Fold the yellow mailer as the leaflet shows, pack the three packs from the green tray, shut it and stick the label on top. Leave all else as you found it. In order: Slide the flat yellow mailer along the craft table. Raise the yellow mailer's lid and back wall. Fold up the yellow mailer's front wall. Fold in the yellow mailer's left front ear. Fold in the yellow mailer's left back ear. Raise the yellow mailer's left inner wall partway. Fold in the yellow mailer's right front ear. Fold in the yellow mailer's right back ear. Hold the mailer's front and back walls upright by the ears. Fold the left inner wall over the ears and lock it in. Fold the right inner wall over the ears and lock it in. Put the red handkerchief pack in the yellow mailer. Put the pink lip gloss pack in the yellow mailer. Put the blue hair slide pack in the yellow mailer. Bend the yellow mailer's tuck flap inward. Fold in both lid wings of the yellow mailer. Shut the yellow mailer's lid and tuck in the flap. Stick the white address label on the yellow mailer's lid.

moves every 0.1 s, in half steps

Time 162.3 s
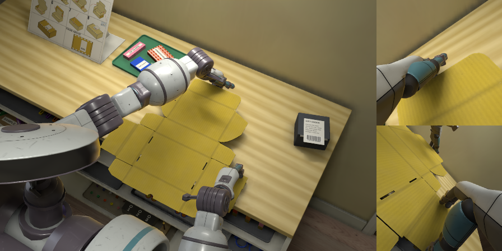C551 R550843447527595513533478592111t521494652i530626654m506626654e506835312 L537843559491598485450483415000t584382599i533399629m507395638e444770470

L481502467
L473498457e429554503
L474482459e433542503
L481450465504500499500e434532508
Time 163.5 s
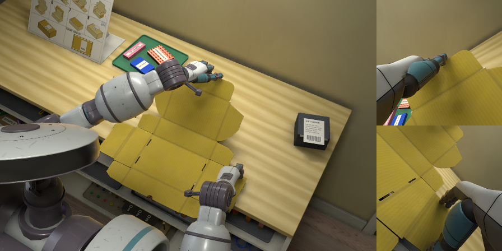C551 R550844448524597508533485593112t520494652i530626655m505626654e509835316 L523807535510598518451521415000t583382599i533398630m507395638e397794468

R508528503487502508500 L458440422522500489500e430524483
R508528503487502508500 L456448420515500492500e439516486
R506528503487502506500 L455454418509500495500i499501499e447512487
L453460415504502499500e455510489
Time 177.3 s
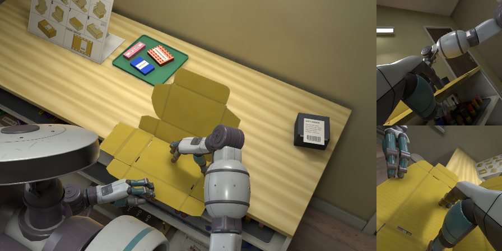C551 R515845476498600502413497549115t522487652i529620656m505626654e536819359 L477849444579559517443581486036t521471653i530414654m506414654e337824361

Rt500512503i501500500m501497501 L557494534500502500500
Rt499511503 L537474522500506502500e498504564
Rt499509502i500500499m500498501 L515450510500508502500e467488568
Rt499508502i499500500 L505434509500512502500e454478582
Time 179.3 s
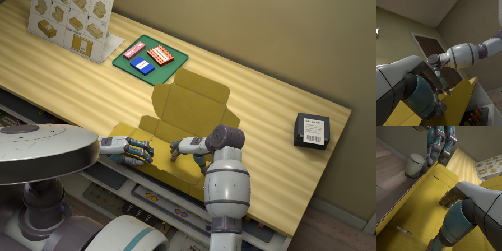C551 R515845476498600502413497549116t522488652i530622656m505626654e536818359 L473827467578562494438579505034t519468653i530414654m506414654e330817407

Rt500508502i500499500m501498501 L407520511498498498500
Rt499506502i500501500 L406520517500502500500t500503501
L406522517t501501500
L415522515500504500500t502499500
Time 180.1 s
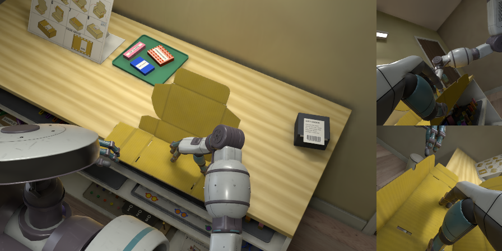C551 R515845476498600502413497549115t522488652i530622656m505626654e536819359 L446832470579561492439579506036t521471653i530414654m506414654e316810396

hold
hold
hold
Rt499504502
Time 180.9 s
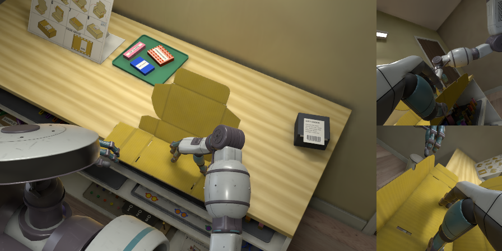C551 R515845476497600502413497549114t522488652i530620656m505626654e536819359 L445833470579561492439579506036t521470653i530414654m506414654e316810396

Rt499505502
Rt500504502i500504499m500500501 L507500509
L516490527498502502500
Ri500504499 L527482545500504502500
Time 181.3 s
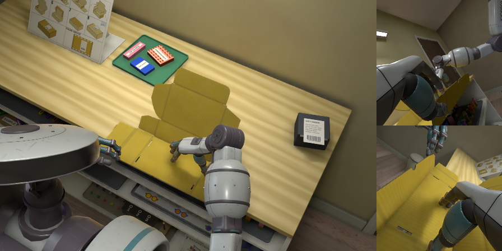C551 R515845476498600502413497549116t522488652i529622656m505626654e536819359 L447831473578562491439579506036t521470653i530414654m506414654e317811398

Rt500506502i500502499m501499501 L538478555501510504500
Rt500510502i500498500m501497501 L548482552501514508500
L560482544500518510500e536488601
Rt499508502i500499500 L568488531500520510500e544492594
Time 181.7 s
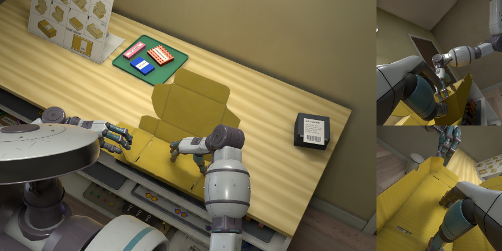C551 R515845476498600502413497549115t522489652i530622655m505626654e536818359 L455828481574565485436576512036t521471653i530414654m506414654e324810416

Rt499506502i500501500m500499501 L572496518501520508500e550498579
Rt499505502 L572506504503518509500
Rt499504502i500501500 L571514489503518507500
Ri500502500 L565520476503520507500
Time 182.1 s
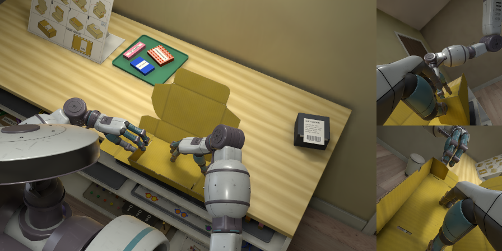C551 R515845476498600502413497549116t522488652i530623655m505626654e536819359 L469828481568570476434572523035t522469653i530414654m506414654e335810430

Rt500504501m501499501 L555526462501520506500
L542524454503520509500
Rt500508502i500499500m501498501 L526526450503518507500
Rt499508502 L514516464501512504500t499501500
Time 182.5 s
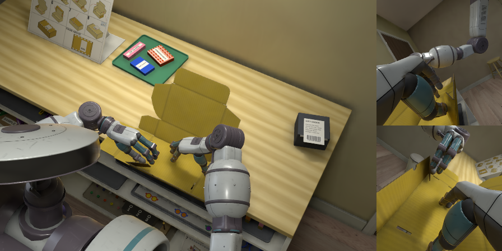C551 R515845476498600502413497549117t522487652i530622656m506626654e536818359 L478833471560573468435568534036t521470653i530414654m506414654e342812434

Rt499506502i500501500m500499501 L498500510498498500500e494496501
Ri500503499 L479482553497484495500e480492497
Rt500505502 L448472571495474491500e457490477
Ri500503499 L428476567496470489500t501500500e447490463
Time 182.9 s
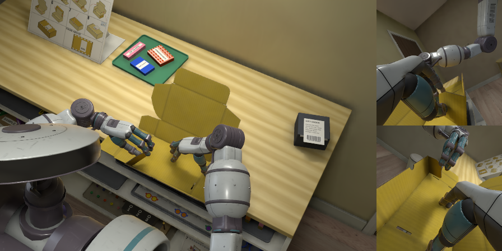C551 R515845476498600502413497549116t522487652i530622656m506626654e536819359 L471829480566571474434571525036t521471653i530414654m506414654e338810432

Rt499506502i500502500 L425486577497476491500e459490475
Rt499508503i500501500m500498501 L435500589499484494500e486492498
Rt500507502m501499501 L445512603501490494500e507494517
Rt500506502i500501500 L461518605507494493500e527498531
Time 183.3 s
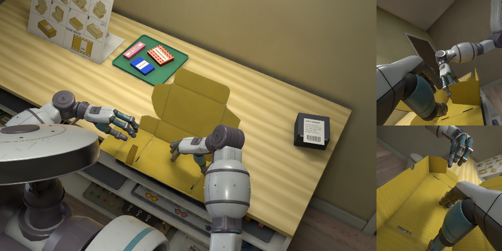C551 R515845476498600502413497549117t522488652i530623656m505626654e536818359 L458828498572567482436574518036t521471653i530414654m506414654e334809431

Rt500505502 L488522599518502491500e553506545
Rt499507502i500499500 L514526589528510488500e577508553
L531528582533514485500e588506559
Rt500508502m501498501 L536526577535514485500e587498561
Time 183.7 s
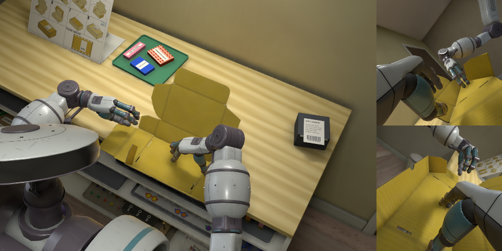C551 R515845476498600502413497549115t522488652i529621656m506626654e536818359 L460832514577562488444576533036t521471653i530414654m506414654e348810440

Ri500501500 L537530573534512487500e587492561
Rt500509503 L540522563532510489500e580488554
Rt500514503i500497500m500496501 L555514525523508494500e560496530
Rt499513503i500497500 L559504487e530508503
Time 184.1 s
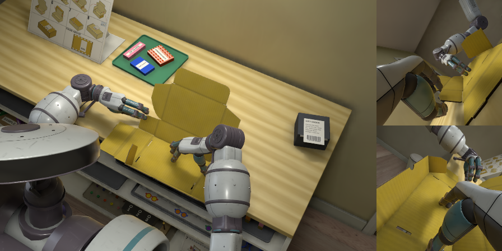C551 R515845476498600502413497549114t522488652i530620656m506626654e536818359 L471836525582557494455571554036t521471653i530414654m506414654e364808450

Rt499514503i500497500 L540486464495500505500e493512483
Rt499510503i500501500m500497501 L519470457482496509500e465508478
Rt499507503i500503499m500498501 L507462455473496516500e455502480
Rt499506502i500503499m501499501 L511464455467494519500e460498483
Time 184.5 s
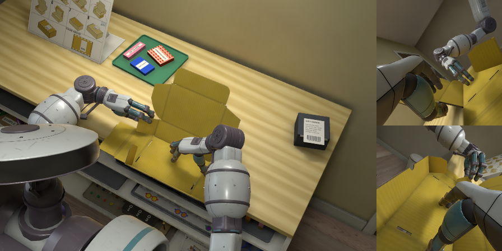C551 R515845476498600502413497549115t522488652i529620656m505626654e536819359 L474830515577563488447573544038t521472653i530414654m506414654e360810447

Rt500505502i500503499 L521472457464494521500t500498500e469496489
L532486454467494519500e477498492
Rt500504502i500504499 L540500454473494518500t500497500
L548514453479494515500t501497500
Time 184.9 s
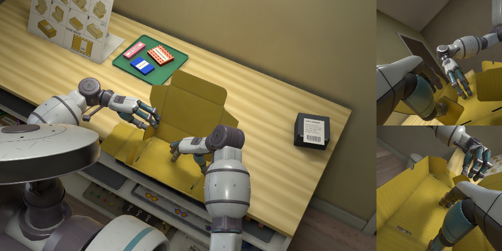C551 R515845476498600502413497549116t522488652i529622656m506626654e536819359 L480827505568570478435572526036t520471653i530414654m506414654e354809445

Rt500509503i500501500m500498501 L559526459490496513500t501497500
Rt499508503 L566536470497496508500t502498500
Rt499506502i500501500m500499501 L567538489501496506500
Rt500505502 L556534503501496506500
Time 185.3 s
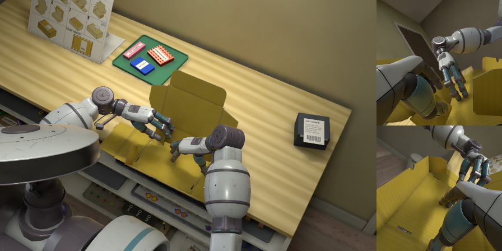C551 R515845476498600502413497549116t521488652i529623656m505626654e536819359 L492834499565573478430568522034t522469653i530414654m506414654e359812444

Rt500505501i500501499 L535520508
Rt500507502i501500500 Lt500500499
Lt500501499
Rt499506502i500502499
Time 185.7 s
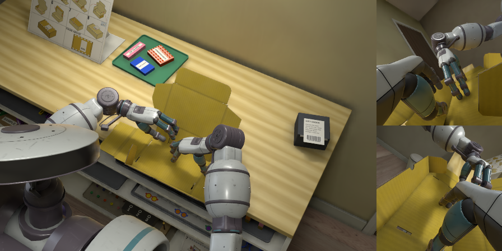C551 R515845476498600502413497549115t522488652i530621656m505626654e536819359 L495835500564574479430567522034t522469652i530414654m506414654e363813445

Rt500506502i500503499 Lt499502500
Rt500505502 Lt499502501
Rt500506502i500503499 L483496503500502498500e484494499
Rt500508503i500501500m501498501 L455480501499502496500t499501501e462490496
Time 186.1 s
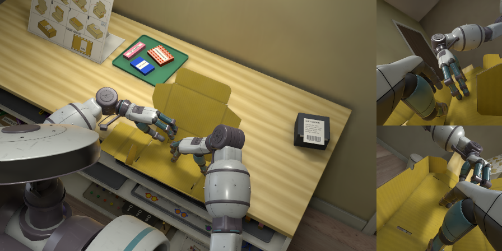C551 R515845476498600502413497549115t522488652i529621656m505626654e536819359 L493834499565573479430568523036t522471653i530414654m506414654e362812445

Rt500507502i500502499 L429468513497504493500e450486494
Rt499506502m500499501 L418464531497504491500t499500500e457484501
L407478534498502489500e453486492
Rt500506502i500501500 L398496520495498491500
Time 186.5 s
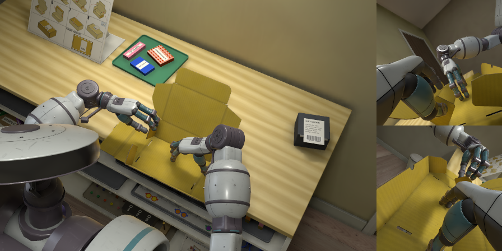C551 R515845476498600502413497549116t522488652i529623655m506626654e536818359 L475828504569569477435572522036t521471653i530414654m506414654e352809444

Rt500505502 L388510506495494491500
Rt499504501i500501500 L387512500497492491500
L387514500497492491500e429494450
L389514500497494493500e432490455
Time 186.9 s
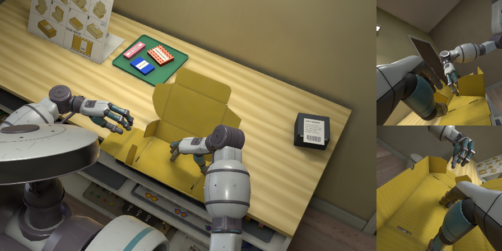C551 R515845476498600503413497549117t521488652i529625655m505626654e536819359 L451829504574564480438577517036t521471653i530414654m506414654e337809434

Rt500503501 L391522499497494493500e441490454
Rm501500500 L396536493497494493500e451494454
L412558492
Ri500501499 L435582489
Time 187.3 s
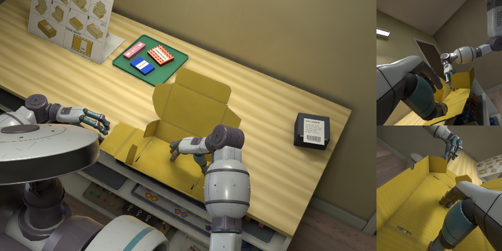C551 R515845476498600502413497549118t521487652i529625655m505626653e536819359 L431837503577561482440579514036t521471653i530414654m506414654e326807425

Ri500501500 L480576485
L528550474
L553506472e506508489
Rm500500501 L546466477501500504500
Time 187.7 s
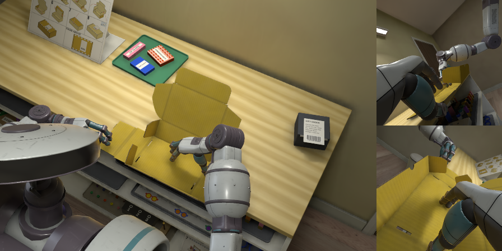C551 R515845476498600502413497549119t522487652i529626655m506626653e536819359 L435845498577561481441579514037t521471653i530414654m506414654e329811421

L532432487501500508500
L526418490501500508500t501499500
L530414489501500508500e467468515
L539416484501500508500
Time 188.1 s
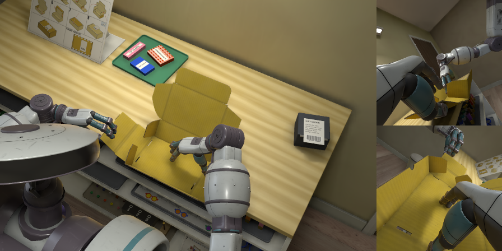C551 R515845476498600502413497549119t522487652i529626655m506626653e536818359 L441827494573566482435575515037t521472654i530414654m506414654e323806422

L548422477501500508500t501498499
L557430473501500508500t500497499
L568440468501500508500
L574448467503500509500e503484531
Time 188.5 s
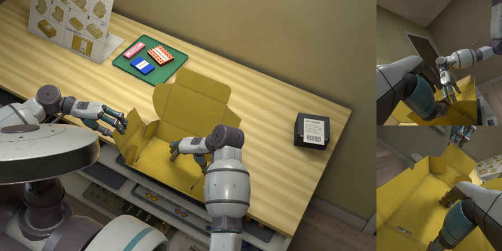C551 R515845476498600502413497549119t522487652i529626655m505626653e536818359 L453813488568571483431570516037t521471653i530414654m506414654e320801427

L574462465501500506500e507488532
L570474467501500506500t500497499
L535490485500500502500t500497500
L484500514501500496500t501497500
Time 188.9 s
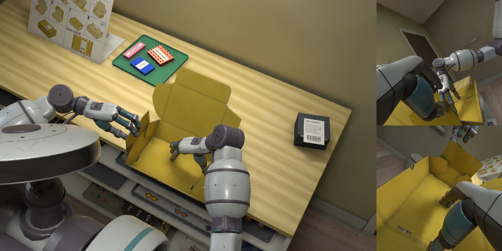C551 R515845476498600502413497549119t522487652i529626655m506626653e536819359 L463808482565574484428567517036t521470653i530414654m506414654e321798433

R502524498 L439512537499500492500
R502516498 L417518547497500491500e480498474
R502502498 L426500545497500493500e478490484
R502486498 L446472534499500496500e480480499
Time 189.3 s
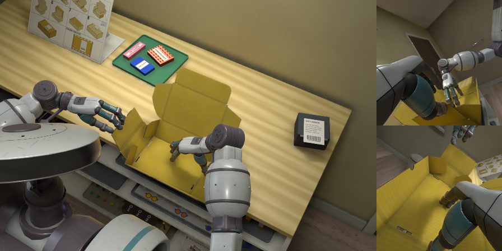C551 R515844476498600501413497549117t522488652i529626655m506626654e537819359 L448809491570570483432572516034t522469653i530414654m506414654e317798428

R502482498 L471464518t500501500e485480506
R502486498t500501500 L487480506
hold
hold
hold
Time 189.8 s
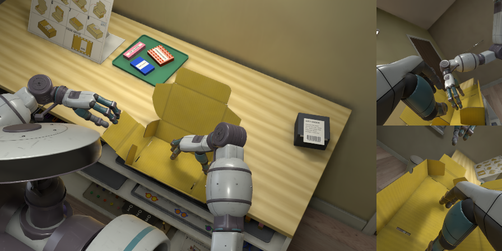C551 R516841476496600502413496549115t522490653i529626655m506626654e537818359 L445805493570570483432572516035t522470653i530414654m506414654e315796429

R498502500 L500502500
L498502500
hold
R498504500
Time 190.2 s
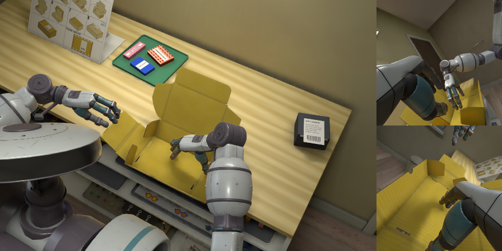C551 R515841476496600502413496549115t522490653i529626655m506626654e537818360 L445805493570570483432572516035t522470653i530414654m506414654e315795429

hold
hold
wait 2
R498504498
L498502498
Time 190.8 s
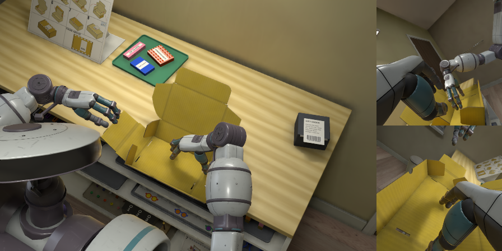C551 R515841476496600502413496549115t522490653i529626655m506626654e537818359 L445805493570570483432572516035t522470653i530414654m506414654e315795429

hold
hold
hold
R500470498t500506501i500498500m500496501 L523502498504504511500t500504500i500496500m500496500
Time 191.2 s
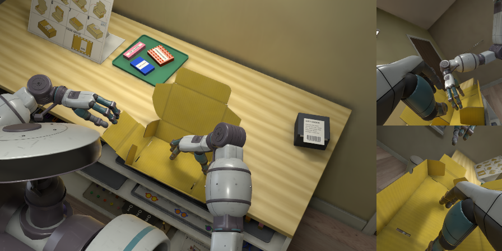C551 R515842476496600502413496549115t522490653i529626655m506626654e537818359 L445805492570570483432572516035t522470653i530414654m506414654e315795429

R501436496t500509501i500495500m500493501 L545502497507506521500t500506500i500495500m500494500
R504410486503504505500t500511500i500492499m500490500 L563500498509508532500
R509414467506506511500t499511500i500491500m500489500 L569506497508508536500
R518434438511512518500t499510500i500491500m500489500 L574504496510508538500
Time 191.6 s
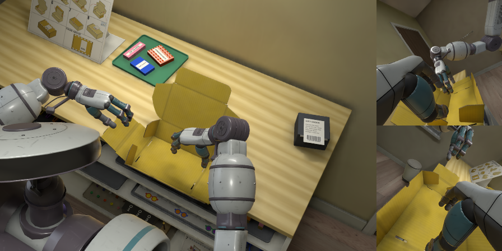C551 R515828474495600504414494550096t522501653i529617655m506617655e540817359 L454806492557581484423559523046t521475653i530409654m506408654e320789442

R526458415517516523500t500510500i500490500m500490500e490536397 L576506494510508538500
R526478401518518527500t500510500i500490500m500490500e476546375 L578510492510506538500
R528482401520518530500t500509500i501490500m500490500e468542371 L579516488510504538500
R526486403520518530500t500509500i501490500m500489500e460536372 L581524485508502538500
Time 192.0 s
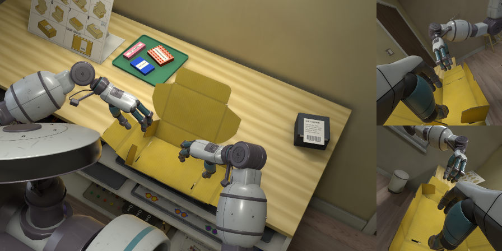C551 R519818455478596519424471558067t521515654i530603655m506602655e536824336 L470809490529595488410532531047t521475653i530409654m506408654e334785458

R523490407520518528500t500509500i500489500m500489500e449532374 L583532485506502537500
R516498415520518528500t500509500i500489500m500489500e434528382 L581548485502502537500
R508508424522516528500t500509500i500493500m500494500e420526394 L573562487497502534500
R498520435524514526500t500503500i500495500m500495500 L552578494488500522500
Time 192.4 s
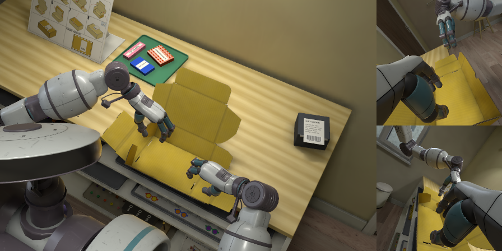C551 R522816440466587534437451560045t521525654i530591655m506589655e523830313 L484816487507599490406509533047t521475653i530409654m506408654e356786468

R491528444524514524500t500503500i500496500 L531588499480498513500
R486532447526516525500t500502499m500498499 L514594504477498506500
R484534451526516525500t501509498i500493499m500497499 L507588505477498502500
R487546466523512522500t500501500i500499500m500501500e414504444 L503572505484498501500
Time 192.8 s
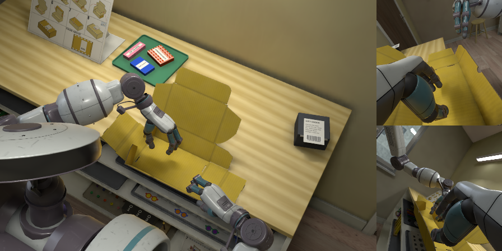C551 R519821428456570556455429554034t522531653i530585655m506585654e501834297 L489836487497597475405505532047t521475653i530409654m506408654e366793467

R492556485518510517500i500501500m500501500e452496458 L502552502492500501500
R498560510509506509500e480498485 L502538500498500500500
R498558524e506500501 L502534500
R498536522e518500503 L500522500
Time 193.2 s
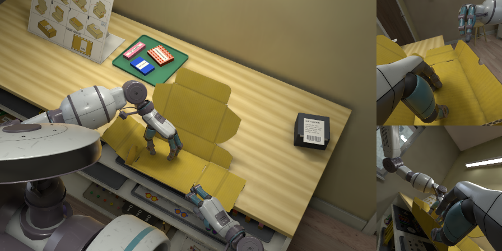C551 R518831428453561564464421549035t521530653i530586655m506586654e495833293 L490844487497596471405506531047t522476653i530409654m506408654e368795465

Re513498496
Lt498500500
Lm499500501
Lt497500501
hold
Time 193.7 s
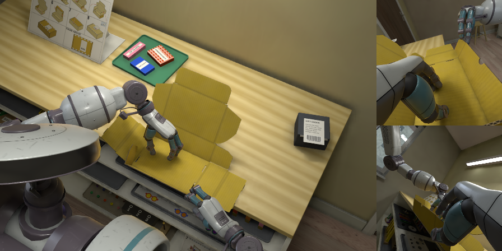C551 R518834430453562563464421550036t521530653i530586655m506586654e497833292 L490844487497596472405506531047t523476653i530409654m506408654e368795465

R501498504 Lt497500501
R503496507
Lt496500500m499500501
hold
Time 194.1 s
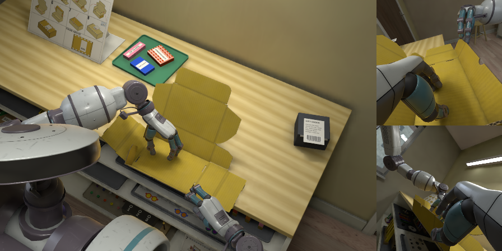C551 R518834430453562563464421550036t521530653i530586655m506586654e497833293 L490844487496596472405505531047t522476654i530409654m506408654e368795465

R501500504
hold
R505498509 Lt496500500m500499502
R514490527500498500500
R524480551498494498500
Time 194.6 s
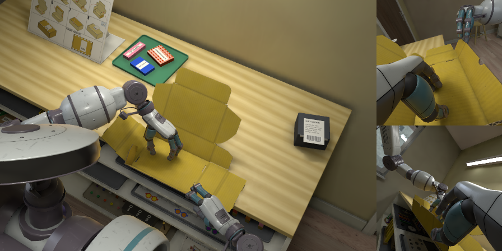C551 R519833432453562563463421550036t521530653i530586655m506586654e499833295 L490844487497596472405506531047t522476654i530409654m506409654e368795465

R523474571495486495500
R512474579493482495500 Lt495500500m500499501
R493478582493478493500
R475488579493478493500
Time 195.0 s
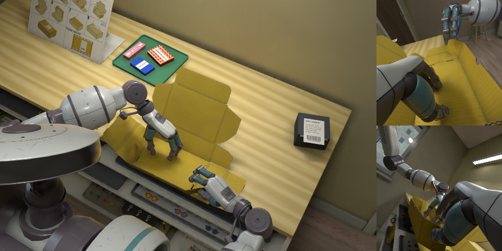C551 R521828446448566555455425548036t521529653i530586655m506586654e514833311 L490844487497596472405506531047t522476654i530409654m506409655e368795465

R458500572493478493500t500501500 Lt495499499m500498501
R446510560493478493500
R438520543495478493500
R433526526495476493500
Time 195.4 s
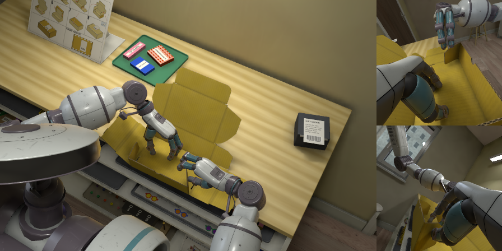C551 R512829457445571544445429544035t521530653i530586655m506586654e521831325 L490844487497596472405506531047t522476653i530409654m506408654e368795465

R434530508495478493500 Lt494499500
R446524495497482495500
R492506499500498500500
R543482509503514505500t501499500 Lm500498501
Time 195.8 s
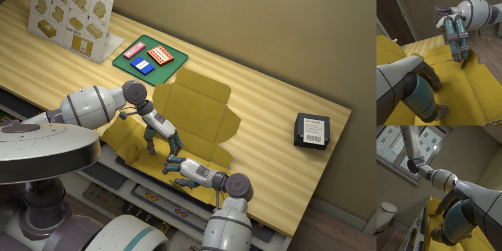C551 R501834457442574535437432538035t521530653i530586655m506586654e520831328 L490844487497596472405506531047t522476653i530409654m506408654e368795465

R580470497505526509500e496504473 Lt493500500
R593470479505528509500e493504456
R599486478505524507500 Lm500498502
R605498491505518505500
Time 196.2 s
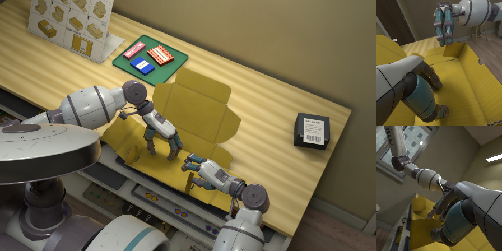C551 R516828455445570546446428545036t522529653i530586655m506586654e521832322 L490844487497596472405506530047t522476653i530409654m506408654e368795465

R609514505503512505500
R609518518504508501500
R597522538511500494500
R582526556520494487500
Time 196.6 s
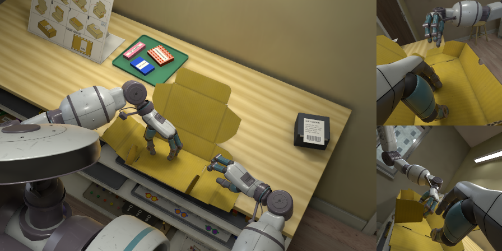C551 R540830458448566554450425544036t522529653i530586655m506586654e528829327 L490844487497596472405506530047t522476653i530409654m506408655e368795465

R564526569527490484500
R551528573528488480500 Lm499498501
R545526574528486478500
R541526571526486478500 Lt493500499
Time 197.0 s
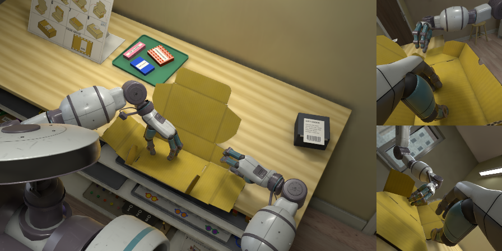C551 R550834470450561561440425527036t522529653i530586655m506586654e535823345 L490844487497596472405506530047t522476653i530409654m506408655e368795465

R510518564519490483500 Lm500498501
R472508550510494489500
R449488524498498498500t500501500 Lt493499500
R451470500489504504500
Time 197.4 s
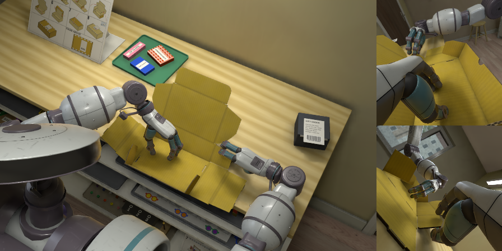C551 R549836482451559565432428514036t522529653i530586655m506586654e535820355 L490844487497596472405506530047t522476653i530409654m506408654e368795465

R456462487478506513500
R454462484469506517500
R449466492467506519500t500501500
R441478499467506517500
